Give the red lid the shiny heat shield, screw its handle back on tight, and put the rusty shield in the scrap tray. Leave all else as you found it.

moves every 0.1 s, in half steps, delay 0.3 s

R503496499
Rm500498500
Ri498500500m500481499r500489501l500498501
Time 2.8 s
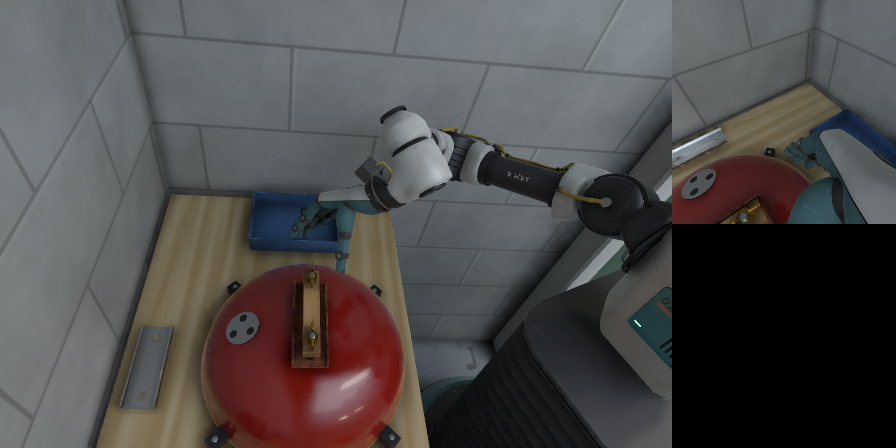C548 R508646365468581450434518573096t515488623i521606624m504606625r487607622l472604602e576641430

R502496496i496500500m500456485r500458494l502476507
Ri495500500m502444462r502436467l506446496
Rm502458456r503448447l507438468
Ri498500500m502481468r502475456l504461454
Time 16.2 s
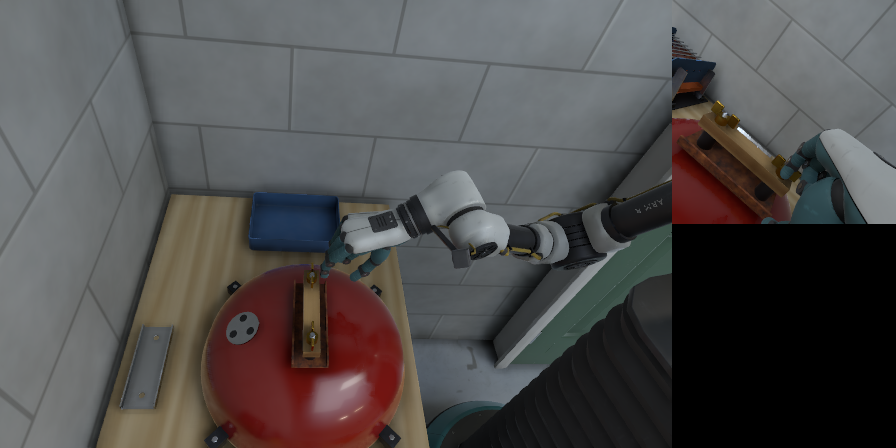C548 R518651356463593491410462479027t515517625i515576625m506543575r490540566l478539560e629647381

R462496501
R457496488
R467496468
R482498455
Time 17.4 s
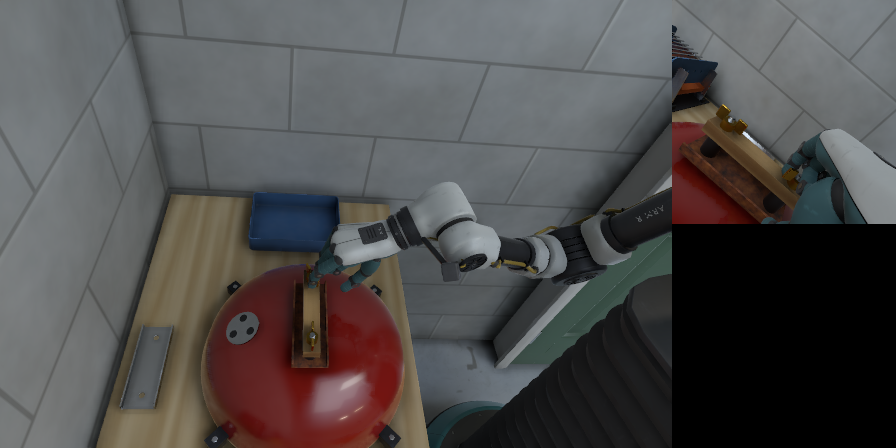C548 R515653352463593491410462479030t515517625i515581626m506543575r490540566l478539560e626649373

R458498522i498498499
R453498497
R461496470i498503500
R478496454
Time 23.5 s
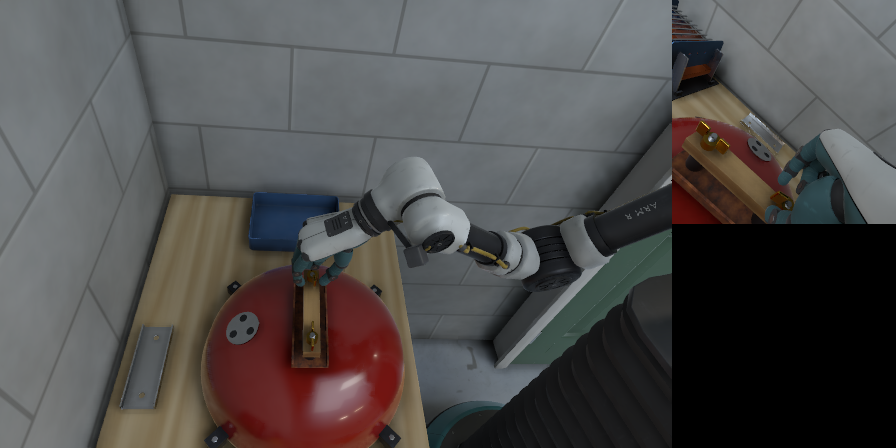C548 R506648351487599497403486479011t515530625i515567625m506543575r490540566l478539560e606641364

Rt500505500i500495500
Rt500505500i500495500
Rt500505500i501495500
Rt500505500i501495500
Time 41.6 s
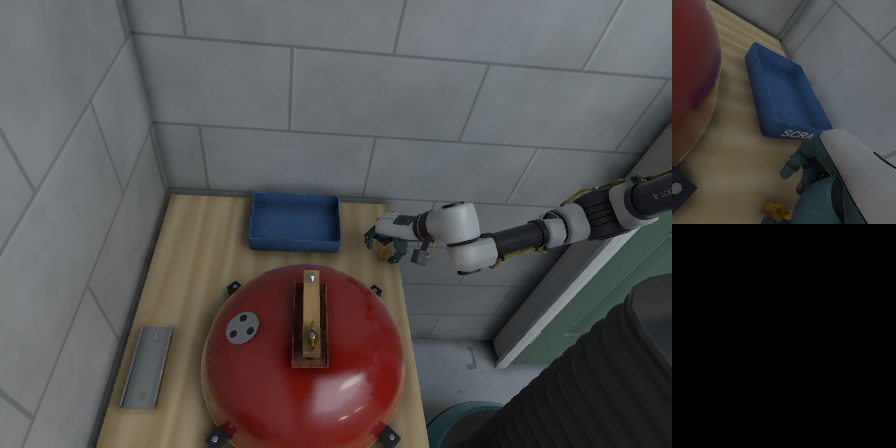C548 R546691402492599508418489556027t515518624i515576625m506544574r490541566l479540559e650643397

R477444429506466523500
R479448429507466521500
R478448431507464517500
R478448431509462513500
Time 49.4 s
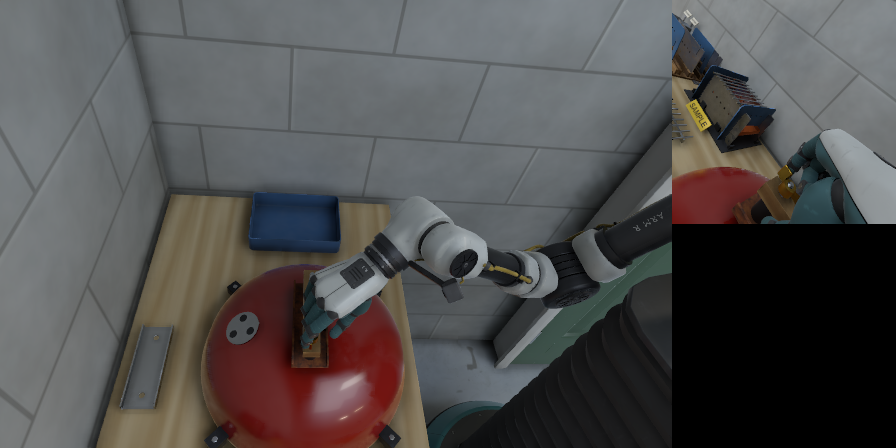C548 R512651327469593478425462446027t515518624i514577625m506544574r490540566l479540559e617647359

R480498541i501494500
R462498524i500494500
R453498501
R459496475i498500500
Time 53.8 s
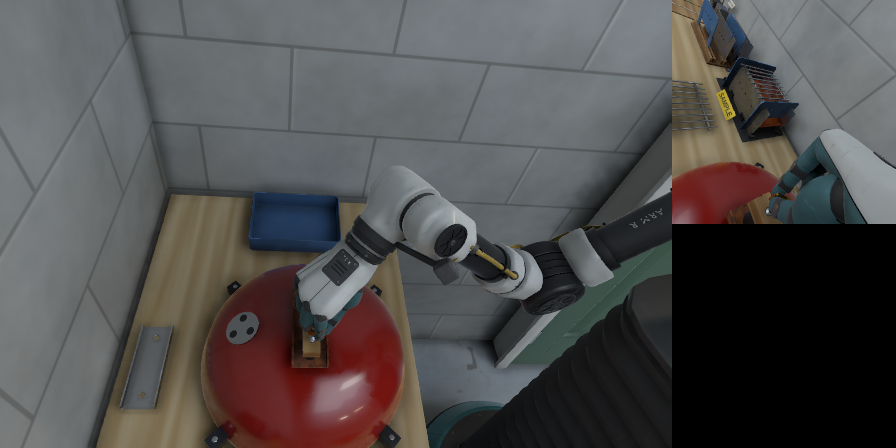C548 R511642325489599493426487434000t515538624i517551626m506544566r490540559l479541553e601637351

R565554585500528527500m500501499r499501499
R553558586499528520500
R544560588500530513500
R533562592499530506500r500502499
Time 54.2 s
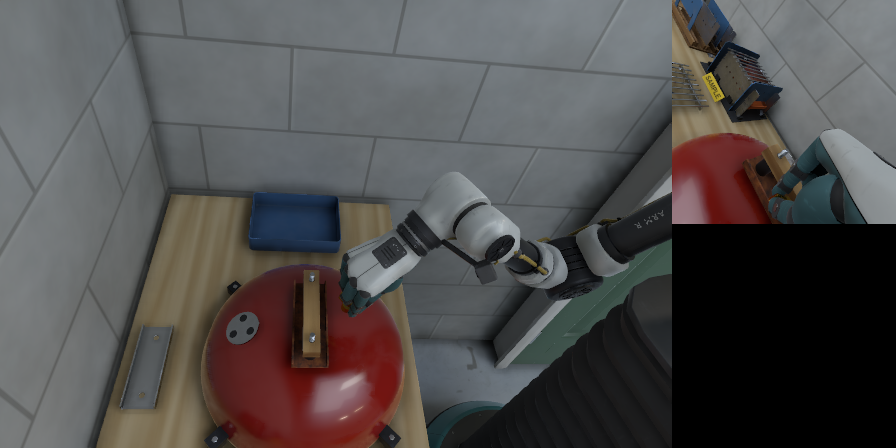C548 R525649340473596495420475445000t515537624i517551626m506544563r491541557l479541551e624649367

R524562592498530499500
R512566593496530489500
R504568591495530484500
R496572589493528479500
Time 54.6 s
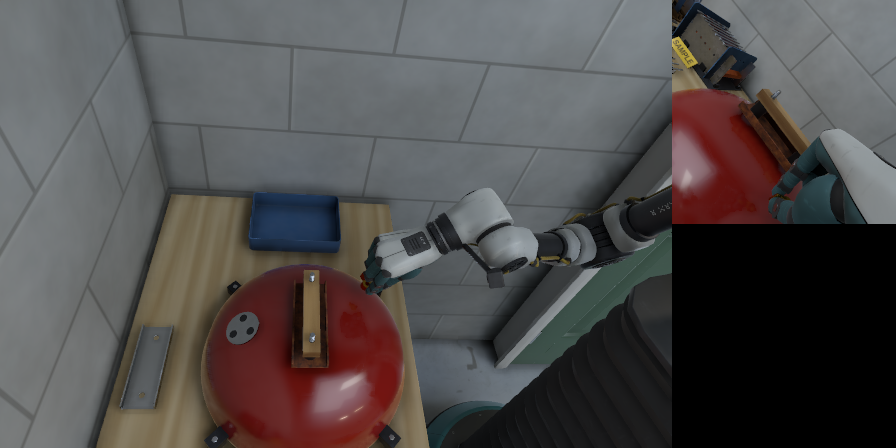C548 R534661358463593501414466462000t515537624i517551626m506545563r490542556l478542551e646648386

R491574587492526476500
R487576576492522476500
R486572560493518479500
R490566539494512486500
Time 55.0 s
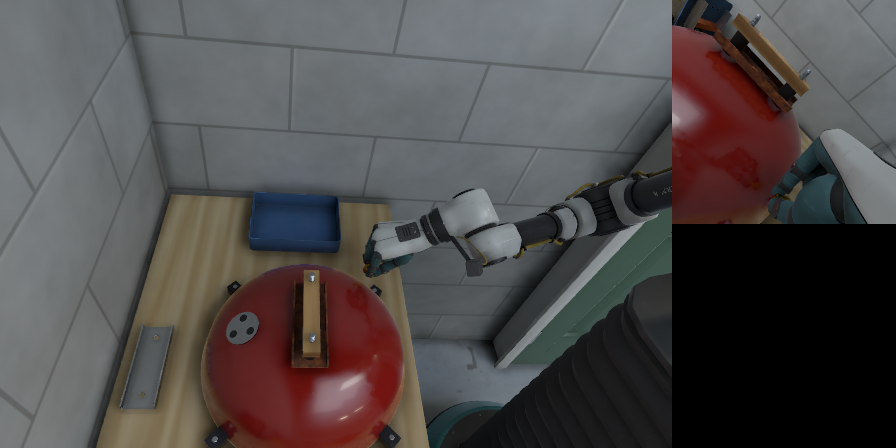C548 R536675377472596504406473481000t515537624i517551626m506545563r490543556l478542551e650641400

R492554521497508492500
R496542507
R500530500501502498500
R501516498
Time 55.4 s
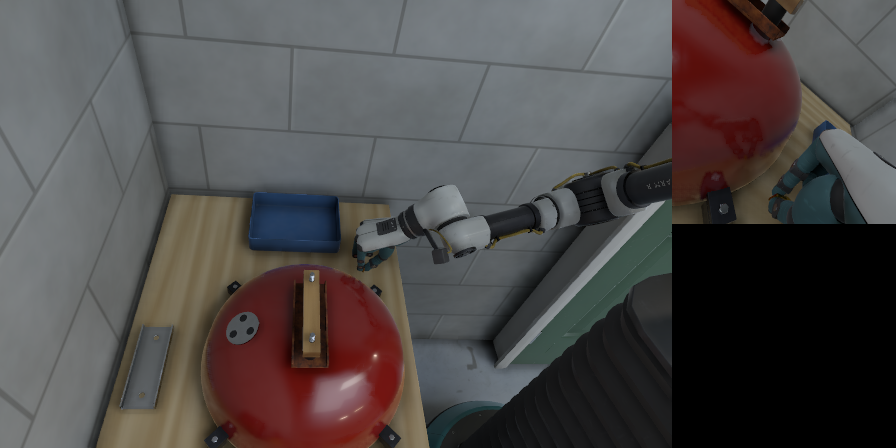C548 R535690390486599500401486494000t515537624i517551626m506545563r490543556l478542551e644639402

hold
hold
hold
hold
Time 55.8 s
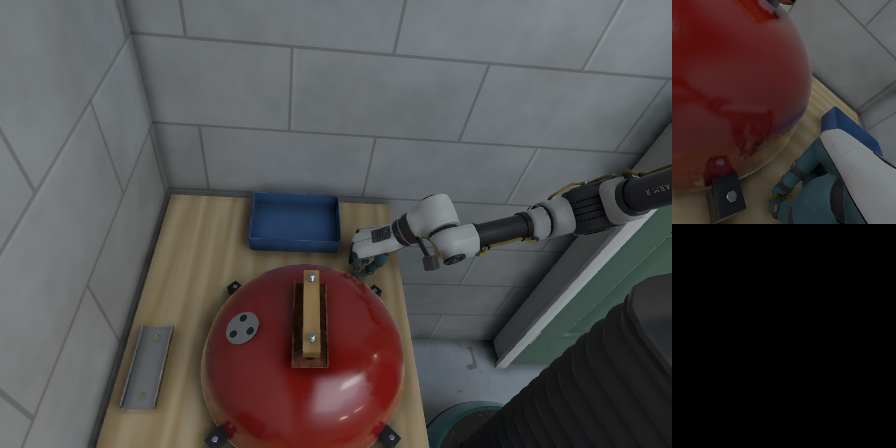C548 R534697391488599500401488497000t515537624i517551626m506545563r490543556l478542551e643642398

hold
R498498499
hold
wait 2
Rt501507498i501494498
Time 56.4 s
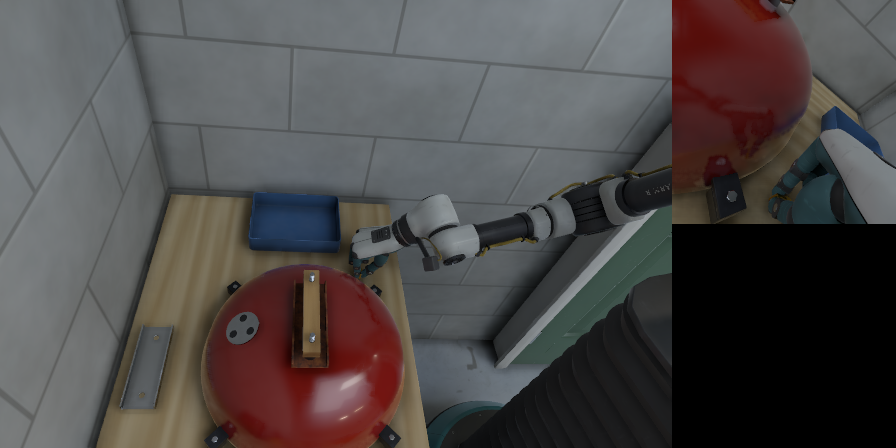C548 R534697391488599500401488496000t515537624i517551625m506545563r490543556l478542551e643642398

Rt500501500i500501500
Rt500498500i500502500
Rt500496500i499504500
Rt500490500i498512500m500500502r500499502l500499501
R501498498t501478499i499522499m500497504r500497503l500499504
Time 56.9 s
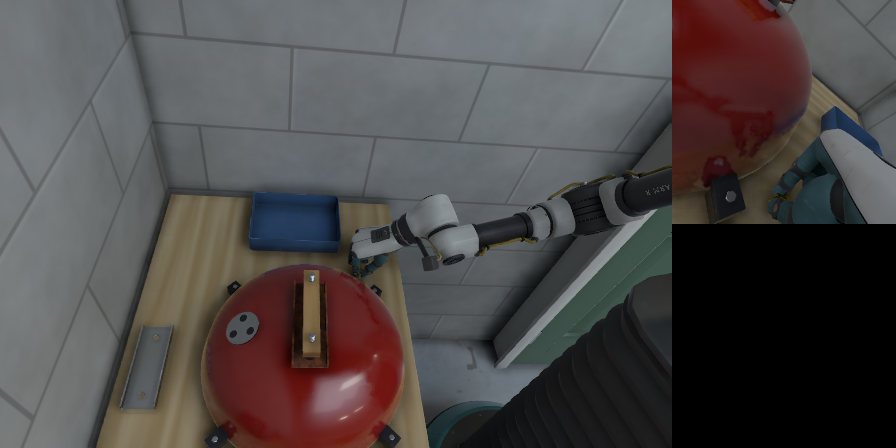C548 R534697391488599500401488496000t514537625i516552626m506545563r490543556l478542551e643642398

Rt501482500i499523500m500500505r500498506l500499503
Rt501489500i500515500m500498506r500499504l501499506
Rt500497500m500500506
Ri500501500m500500506r500500502
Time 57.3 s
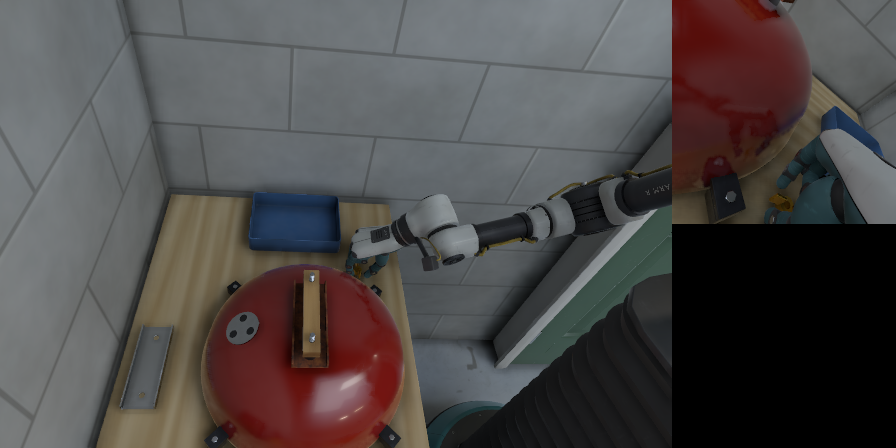C548 R534697391488599500401488496019t515522625i515568625m507543565r490541558l478541553e643642398

Rr500500502l500500502
Rr500500502
R499484497r500500502
R499460497r500500502l500499501
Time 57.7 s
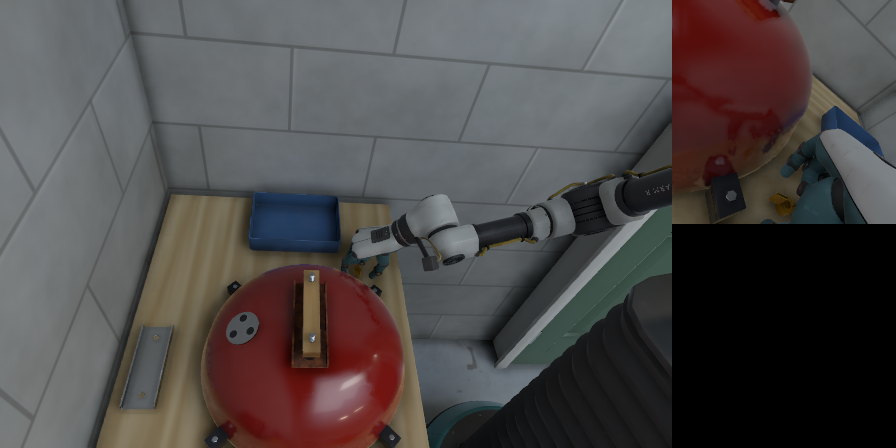C548 R534697391488599500401488496030t515515624i515578626m507543573r490541563l479540558e643642398

R496430489502500505500r500500502
R492406476505500512500
R485396462508500520500
R480394450508500524500
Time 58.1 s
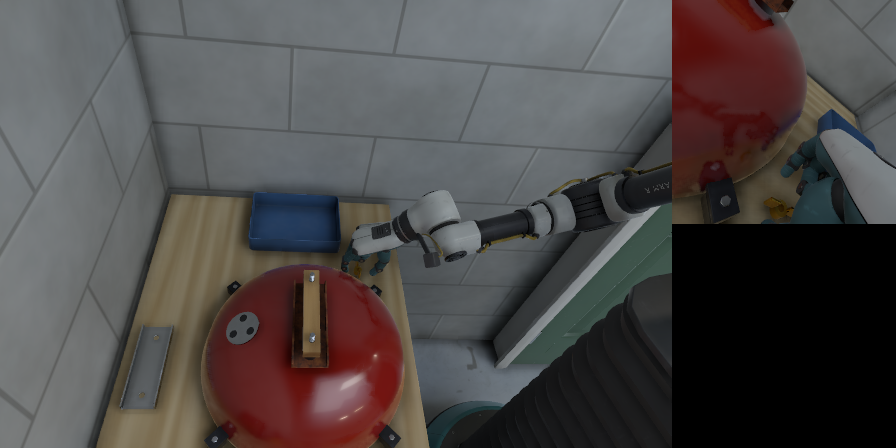C548 R534693391488599500401488496030t515515624i515578626m507544574r490540565l478539560e643641400

R475398438505500527500
R471402432503500526500
R467408430500500522500
R466410430497500516500
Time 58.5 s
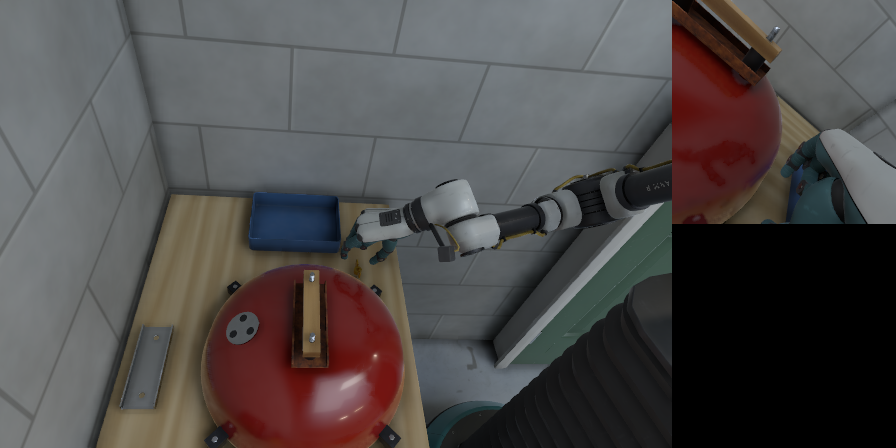C548 R530673384474597505403475496030t515515624i515578626m507544574r490540566l478539560e644640401

R461410425495498506500
R458414422494498495500
R454418417494498481500
R451426414494500471500
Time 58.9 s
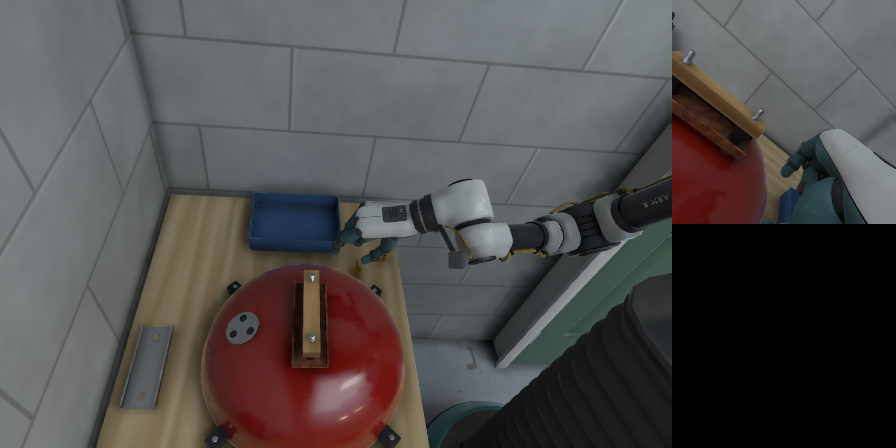C548 R523655370462592505408462496030t515515624i515578626m507544574r490540566l478539560e639646388

R450440411497498465500
R451464409499498462500
R459498424502498465500
R472532448502500472500
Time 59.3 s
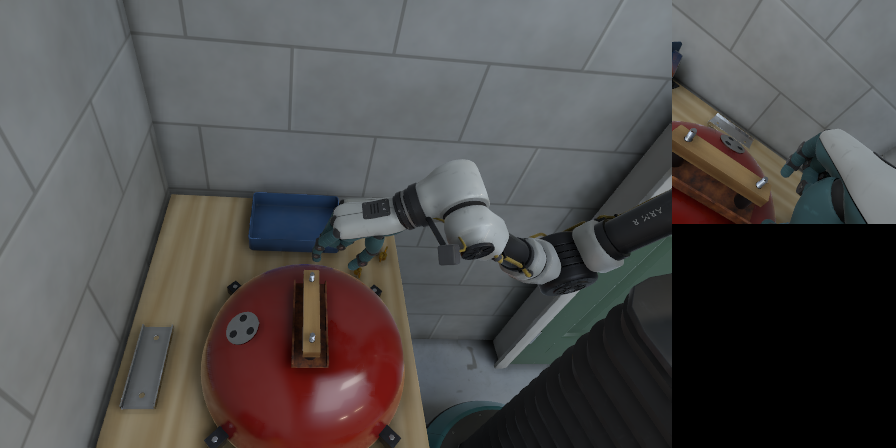C548 R514640354474597500403475497030t515515624i515578626m507544574r490540566l478539560e617647366

R488550474503500481500
R496546489501500489500
R502530496
hold
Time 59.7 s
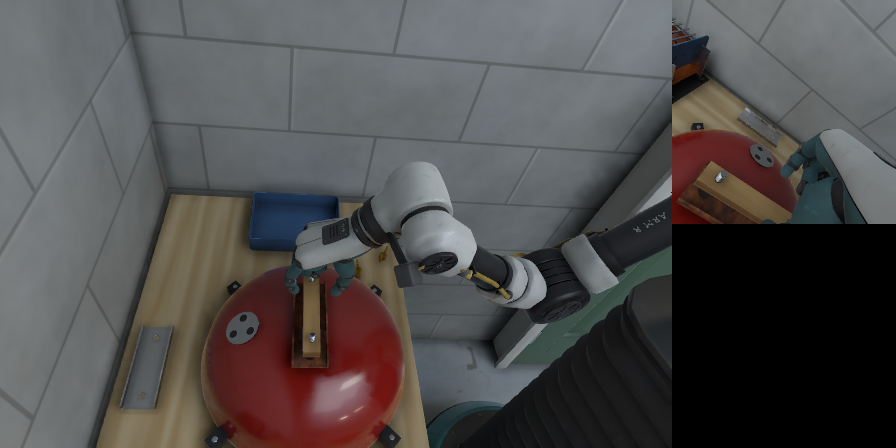C548 R507642341497600501400497496030t515515624i515578626m507544574r490540566l478539560e600637347

hold
hold
hold
hold
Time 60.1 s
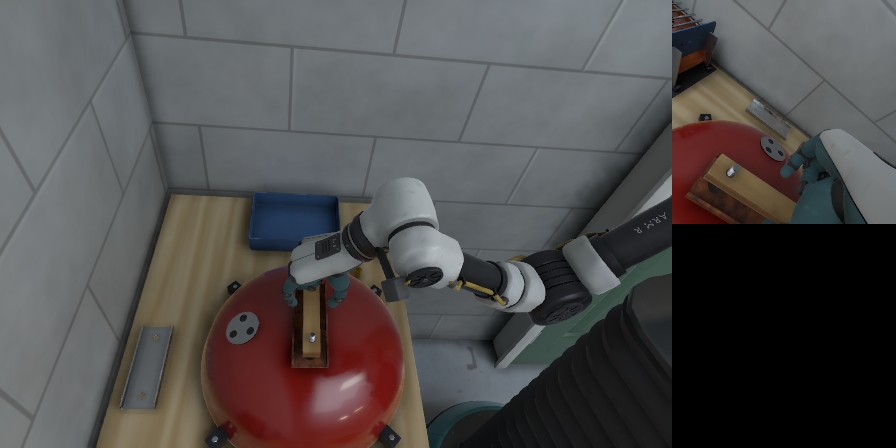C548 R507648341500600501400500496030t515515624i515578626m507544574r490540566l478539560e600637346

hold
hold
R504494500
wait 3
R502514496500502500500t500505500i500495500
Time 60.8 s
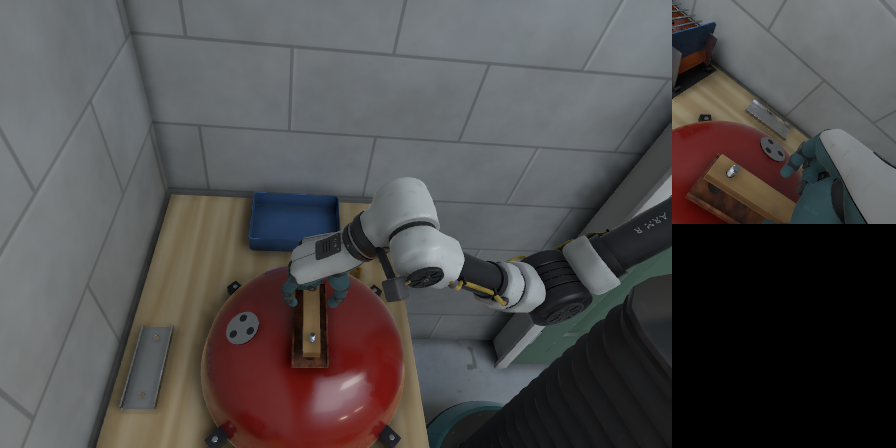C548 R507648341500600501400500496030t515515624i515578626m507544574r490540566l478539560e601637346

R500528496498502499500
R502534496t500505500i500495500
R501524498t500504500i500494500
Rt500504500i500494500
R504502497t500504500i500494500
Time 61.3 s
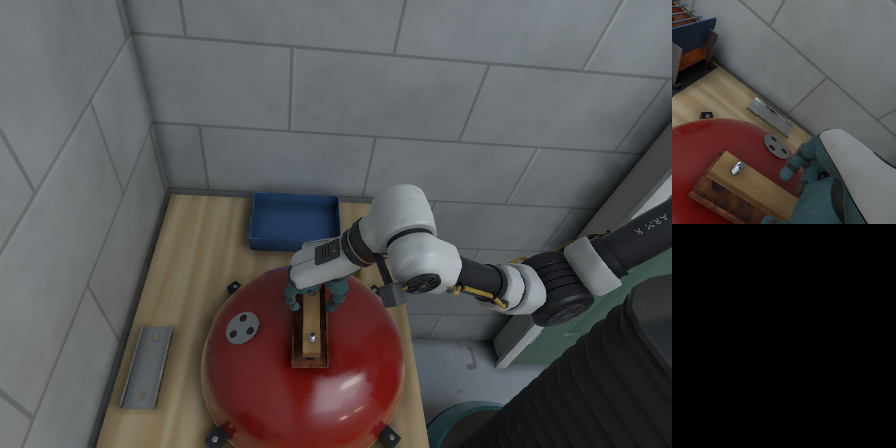C548 R507652340500600500400500497024t515519624i515574626m507544574r490540566l478539560e602638346

Rt500504500i500494500
Rt500504500i500494500
Rt499504500i500494500
Rt500505500i500498500
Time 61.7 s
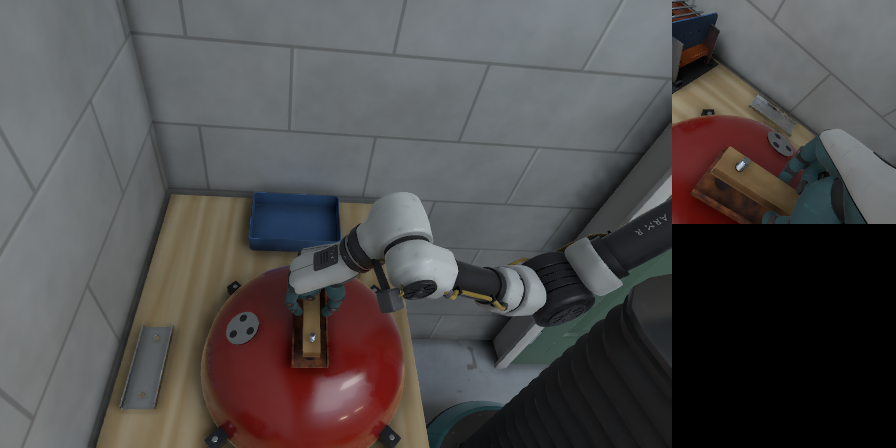C548 R507654340500600500400500497017t515524624i515567626m507544574r490540566l478539560e603639346

R503496499t500503499i501495498
Rt501509498i502488497m500500499r500500498l501501498
Rt501515495i503482494m500500497r500500497
Rt501517495i503480493l501500497
Rt501518495m500500497r500500497l501500497
R503492499m500500497r500500497
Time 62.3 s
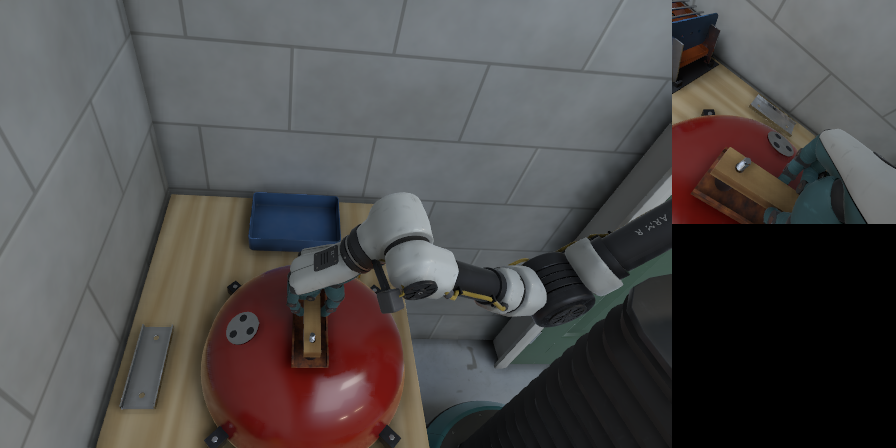C548 R507654340500600500400500497012t515527624i515564626m507544574r490540566l478539560e603639346

R503476499i503481494m500500497r500500497l500500498
R503456499m500500497r500500497l500500498
R503436499
R504430497m500500497r500501497l500501498
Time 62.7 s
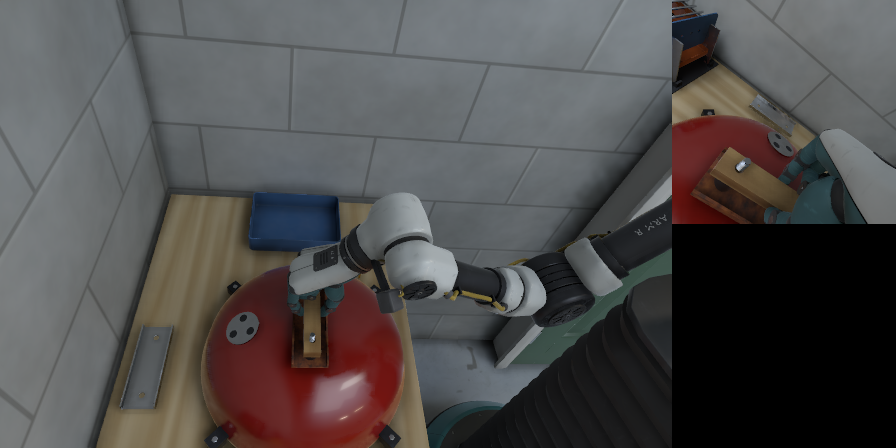C548 R507654340500600500400500497011t515528624i515563626m507544570r490540562l479539556e603639346

R504424497
R501430503501500503500
R489452523500504509500m500500497r499501498l500501498
R474480548500506518500
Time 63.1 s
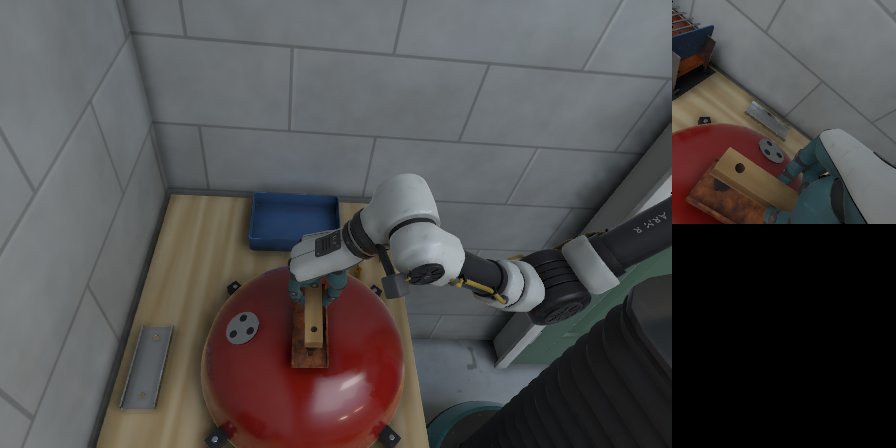C548 R507644340500600500400500497011t515527624i515563626m507544567r490540559l479540554e599636345

R467506566500510527500
R470518574499512533500
R478526576500514536500
R484528579500514536500
